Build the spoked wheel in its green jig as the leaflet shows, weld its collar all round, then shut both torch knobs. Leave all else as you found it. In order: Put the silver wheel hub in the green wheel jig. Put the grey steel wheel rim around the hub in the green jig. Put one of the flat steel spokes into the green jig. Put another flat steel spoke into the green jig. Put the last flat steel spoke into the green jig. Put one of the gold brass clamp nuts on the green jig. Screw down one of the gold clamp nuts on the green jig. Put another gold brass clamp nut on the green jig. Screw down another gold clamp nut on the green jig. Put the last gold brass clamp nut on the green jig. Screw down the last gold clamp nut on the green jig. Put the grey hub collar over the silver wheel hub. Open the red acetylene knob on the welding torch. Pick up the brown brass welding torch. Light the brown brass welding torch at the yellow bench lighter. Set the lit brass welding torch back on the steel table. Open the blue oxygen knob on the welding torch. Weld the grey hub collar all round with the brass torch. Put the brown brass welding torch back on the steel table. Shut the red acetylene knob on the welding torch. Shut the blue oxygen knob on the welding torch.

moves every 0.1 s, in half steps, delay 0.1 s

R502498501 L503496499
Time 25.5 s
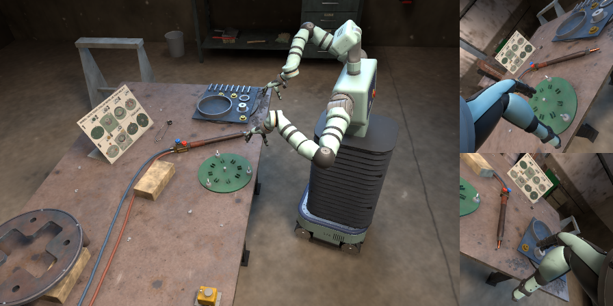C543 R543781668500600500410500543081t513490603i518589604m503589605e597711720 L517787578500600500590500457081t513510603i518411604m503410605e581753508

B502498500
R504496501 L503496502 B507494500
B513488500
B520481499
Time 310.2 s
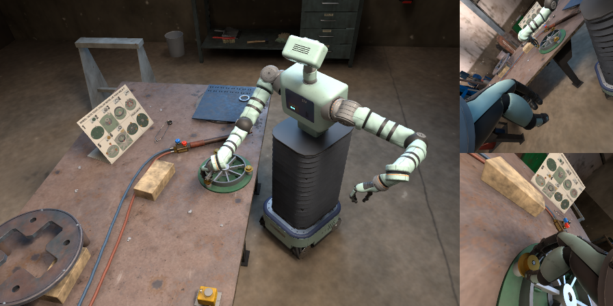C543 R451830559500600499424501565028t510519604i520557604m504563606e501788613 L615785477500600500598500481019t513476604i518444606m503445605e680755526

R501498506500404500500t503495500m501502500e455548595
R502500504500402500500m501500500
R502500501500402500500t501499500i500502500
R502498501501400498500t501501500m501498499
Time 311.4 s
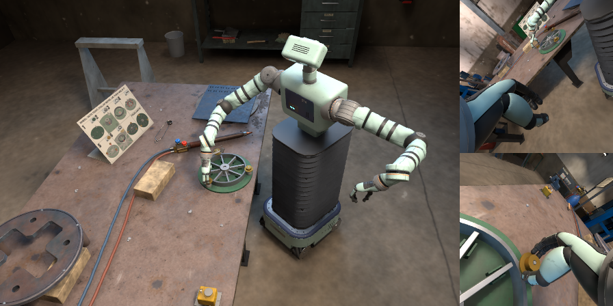C543 R452831559499600502498502400035t513515604i520563605m506563605e475782650 L615785477500600500598500481019t513476604i518444606m503445605e680755526

R499494502498402499500
R500494500498408499500t500502500i500497500m500500501
R502494501498436499500t500508500i500492500m500501500
R502496504498468499500t500507500i500494500m500499500
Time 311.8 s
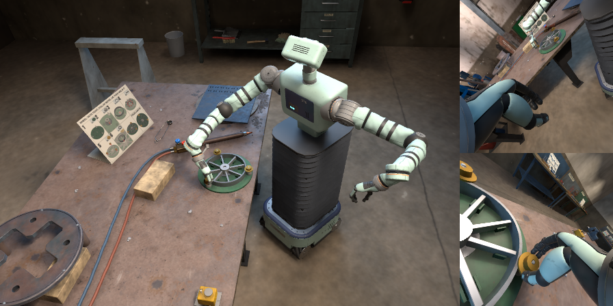C543 R452830559500600500559500419032t513517604i520560605m506564606e477777636 L615785477500600500598500481019t513476604i518444606m503445605e680755526

R499496504500488500500t500508499i499497499m500494499
Rt500504499i499499499m500495499
Rt500506499i500498499m500494499
R502498501t500507499i500497500
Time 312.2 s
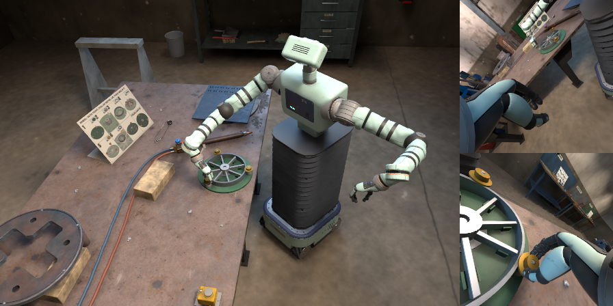C543 R451830559500600500563500422025t513521604i520558605m505559604e477776634 L615785477500600500598500481019t513476604i518444606m503445605e680755526

R502498501500504500500t500508499m500496500
R502498501500516500500t500510498i499496500
R502498501500534500500t501512497i499495499m500496499
R501498503500562500500t501513497i499494499m500495499
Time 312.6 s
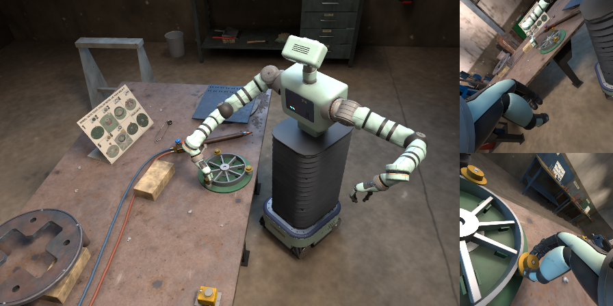C543 R451830559500600500552500415022t512522604i520556605m506557605e476778638 L615785477500600500598500481019t513476604i518444606m503445605e680755526

R499498502500586500500t502515496m499494498
R499498502500594500500t502516496i499493498
R501498503498596499500t502517495m499493498e498512545
R501498503497596501500t502518495i499492498
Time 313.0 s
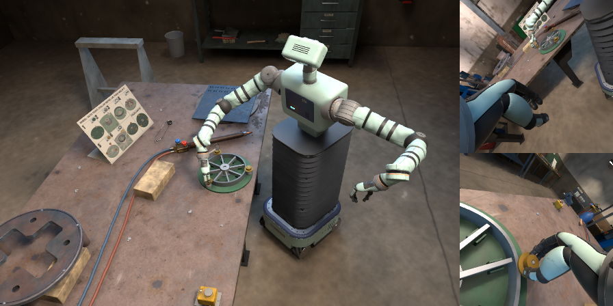C543 R451830559500600501485501401021t513522604i520556605m505556605e475781652 L615785477500600500598500481019t513476604i518444606m503445605e680755526

R499498502497598501500t502519494i499491498m500492497
R499498502500598500500t502520494m500491497
R499498502500598500500
R498498503500598500500t503522493i498490497m500490497
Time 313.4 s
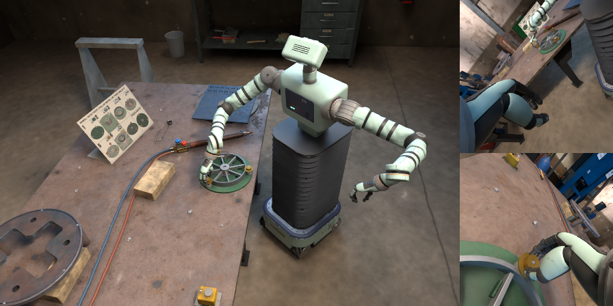C543 R451830559501600500422501437020t512522604i520555605m505556605e479787648 L615785477500600500598500481019t513476604i518444606m503445605e680755526

R498500503502598501500t503523492m500490496
R499500504502598501500t503524491i498489496
R499498504502598501500t503526491m499490496
R499498504502598501500
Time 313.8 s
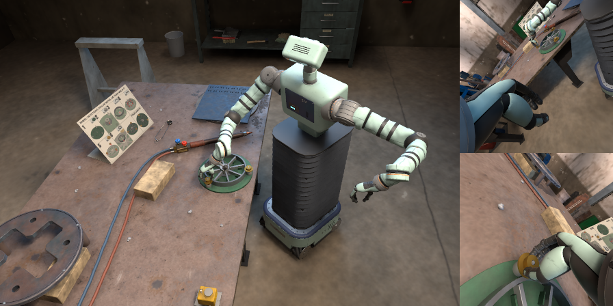C543 R451830559501600498400501508020t513522605i520554605m505555605e489793632 L615785477500600500598500481019t513476604i518444606m503445605e680755526

R499498504503598499500t502521493i499492497m500492497
R499498504503598499500t501508498i500498499m501497499
R501498506504590501500t501500500i500501500m501501500
R504498505504550501500t501500500i500503501m500502500
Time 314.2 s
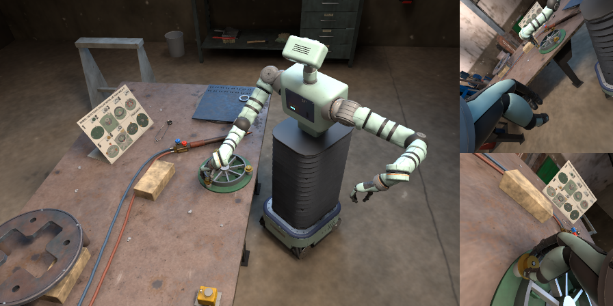C543 R451830559500600499434500575023t512520605i520555605m506556605e500785610 L615785477500600500598500481019t513476604i518444606m503445605e680755526

R504498505502500501500t501499500i500503501m500503500
R501498506500452500500t501499500i500503500m500503500e483538546
R499498504500418500500t501495499i500506500m500506500
R502498504500404500500t500496499i500506500
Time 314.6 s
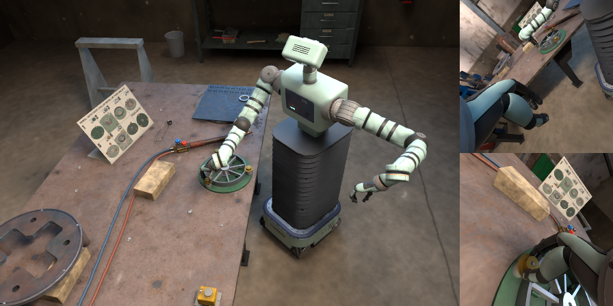C543 R451830559499600499409500543031t514516605i520560605m506561605e497790619 L615785477500600500598500481019t513476604i518444606m503445605e681755526

R503498502501400498500t499496499e442518596
R503500502501400498500t499499500
R503500502499400497500
R502498501499400497500t500501500
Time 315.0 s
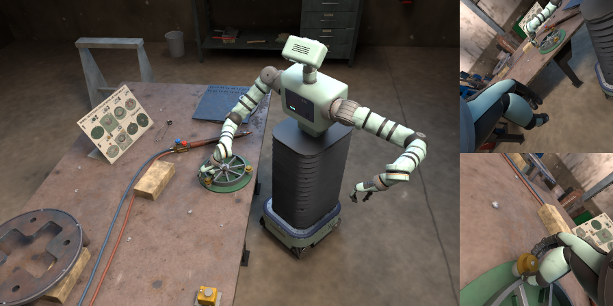C543 R451831559499600500403500478036t513514604i520563605m505563605e485792639 L615785477500600500598500481019t513476604i518444606m503445605e680755526

R501498503499400497500t500501500e453464569
R502496504499400497500
R501496503498400499500
R501496503498402499500
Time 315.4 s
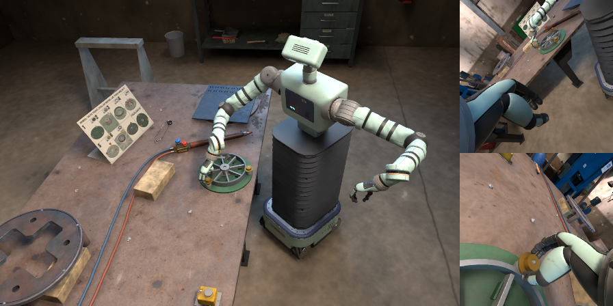C543 R451831559499600501445501417035t513515604i520563605m505563605e476784652 L615785477500600500598500481019t513476604i518444606m503445605e680755526

R501496503499402497500
R499496502498400496500m500499500
R499496502497402498500
R500496500498402499500
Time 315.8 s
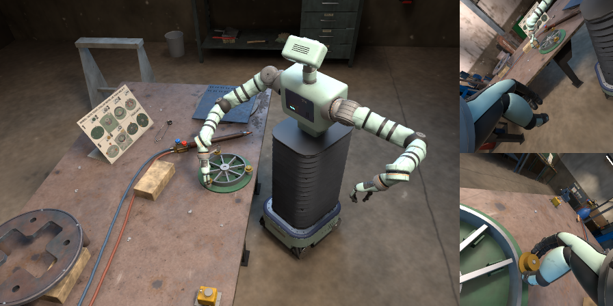C543 R451831559499600501516501401035t513515604i520563605m505563605e474779648 L615785477500600500598500481019t513476604i518444606m503445605e680755526

R502496501498406499500t500503500i500498500m500498500
R503496502498436499500t500508500i500492500m500492500
R503494502500468500500t500505500i500496500m500499500
R501494503502488501500t500509498i500496499m500496499
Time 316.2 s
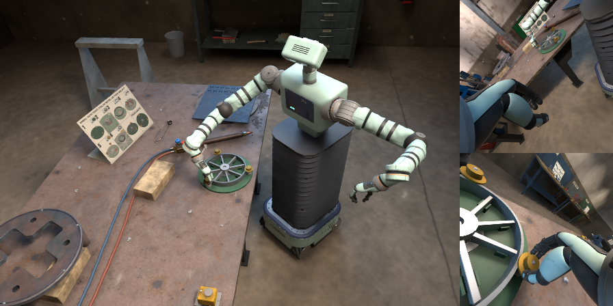C543 R452831559500600500562500421028t513519604i520559605m505561606e476776635 L615785477500600500598500481019t513476604i518444606m503445605e680755526

Rt502520494i499492497m500491496
R501498503500500500500t502522493i499490497m500489496
Rt502523492i499489497m500489497
Rt502523492i498488497
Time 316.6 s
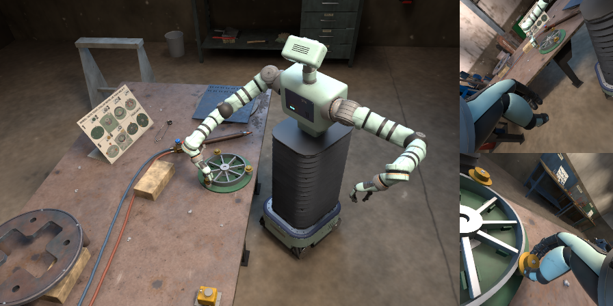C543 R451831559500600500563500422021t513523604i520556604m506556604e477776634 L615785477500600500598500481019t513476604i518444606m503445605e680755526

R502496501500502500500t502525491i498487497m499489497
R502496501500516500500t503527490m499489496
R502498501500534500500t503528489i498487496
R501498503500562500500t504529488m500489496
R501498503500586500500t504530487i498486495m500489495
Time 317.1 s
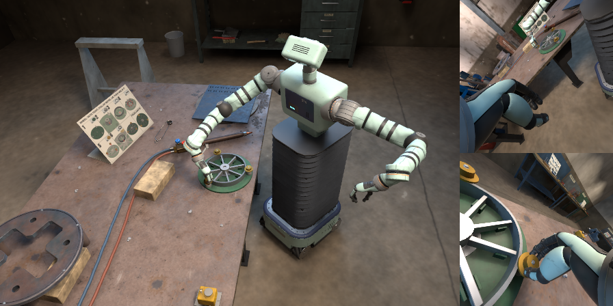C543 R451830559500600501539501408020t512523604i520556605m505555604e475778642 L615785477500600500598500481019t513476604i518444606m503445605e680755526

R501498503498596499500
R501498503498598499500
R501498503498596499500e504512522
R501498503499596502500
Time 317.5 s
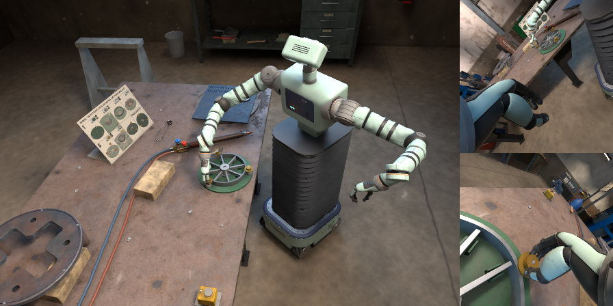C543 R451830559501600501467501406020t511523604i521556605m505556604e474779653 L615785477500600500598500481019t513476604i518444606m503445605e680755526

R501498503499598502500
R499498502500598500500
R499498502500598500500
R499498502502598501500t508529487i497485495m500488495
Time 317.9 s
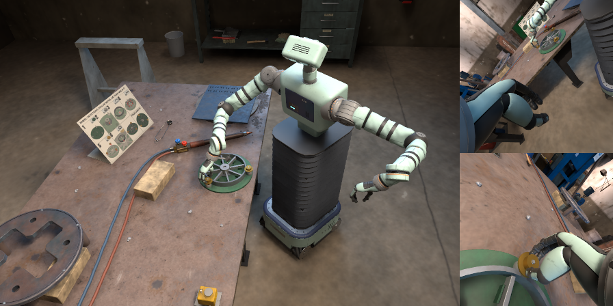C543 R451831560501600500411501454019t510524604i521556605m505555604e479786646 L615785477500600500598500481019t513476604i518444606m503445605e680755526

R499498502502598501500
R499498502502598501500
R499498502502598501500
R499498502502598501500t506523492i498489497m499492497e553484401
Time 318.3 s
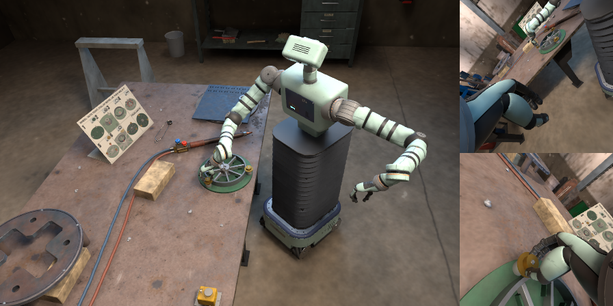C543 R451830560501600499404501527019t510523604i521555605m506555604e491791627 L615785477500600500598500481019t513476604i518444606m503445605e680755526

R498498503502598501500t503509498i499497499m500497499
R498498503503588499500t501500500i500501500m500501500
R502498504503548499500t501499500i500502500m501502500
R502498504502502501500t502499500i500503500m500503500
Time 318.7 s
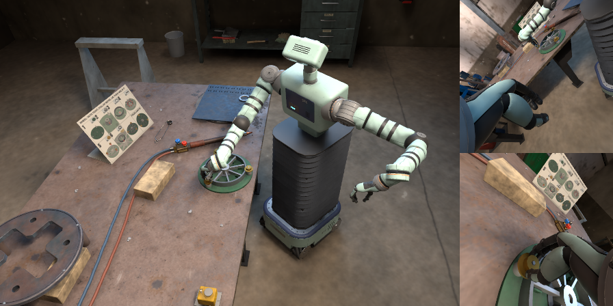C543 R451831559500600500434500575023t509521604i521556605m506557604e498782610 L615785477500600500598500481019t513476604i518444606m503445605e680755526

R499496504500454500500t502498500i500503500m500502500
R499496504500418500500t502494500i500506500m500506500e462546581
R501498506500404500500t503494500m500506501
R502500504501402498500t503495500m500504501
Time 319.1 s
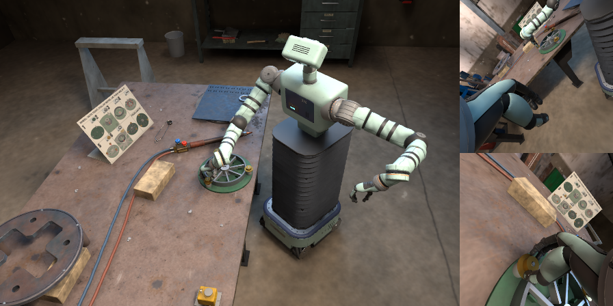C543 R451830559499600499406500534032t511516604i521561605m506561604e491790625 L615785477500600500598500481019t513476604i518444606m503445605e680755526

R503500502501400498500t502499501
R501498503501400498500t501501500e443478587
R501498503499402497500i499501500
R501498503499400497500t500501500
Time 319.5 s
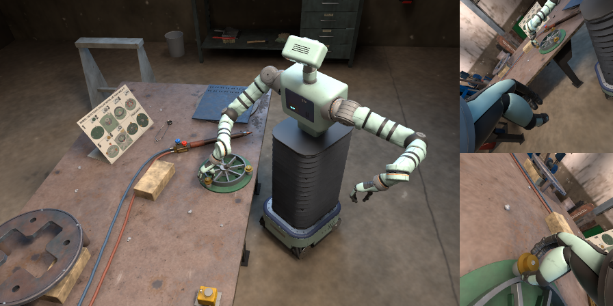C543 R451831559500600501408500460035t513515604i521563605m505563605e480787644 L615785477500600500598500481019t513476604i518444606m503445605e680755526

R501496503498400499500
R501496503498402499500
R499496502499402497500
R498496503499402497500
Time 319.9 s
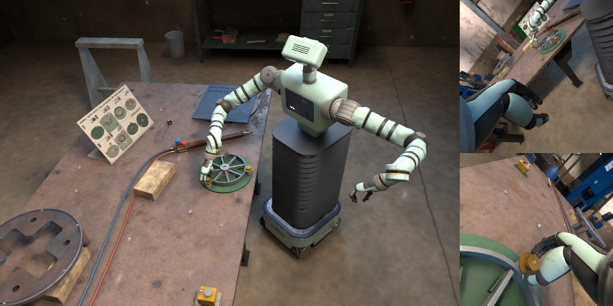C543 R452831559500600502461501408035t513515604i520563605m505563605e474780652 L615785477500600500598500481019t513476604i518444606m503445605e680755526

R498496503498402499500
R497496501497402498500
R499496502498402496500
R502496501498406499500t500503500i500498501m500497500
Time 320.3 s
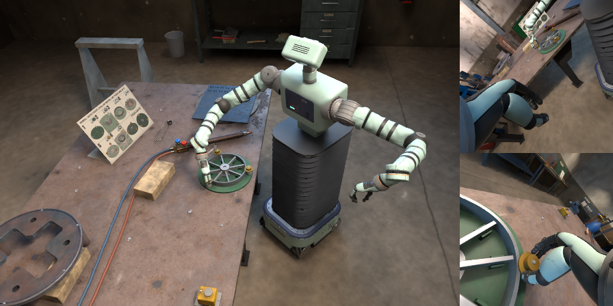C543 R451831559500600501535501406035t513515604i520563605m505563605e474777644 L615785477500600500598500481019t513476604i518444606m503445605e680755526

R502494501497436501500t500508500i500493501m500492500
R502494501500468500500t500511500i500489500m500489500
Rt500507499i500497499m500497499
R501498503502498501500
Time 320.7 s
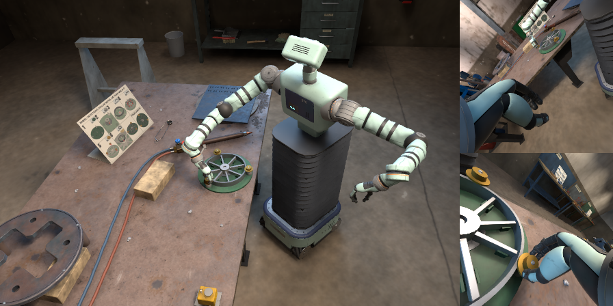C543 R451830559500600500563500422023t513519605i520556605m505555605e476775634 L615785477500600500598500481019t513476604i518444606m503445605e680755526

Rt500512497i500497499m500496498
R502498501500500500500t501513497i500495499
Rt501513497m500494499
R502498501500502500500t501514497i499495499
R501498503500516500500t501516496m500495498
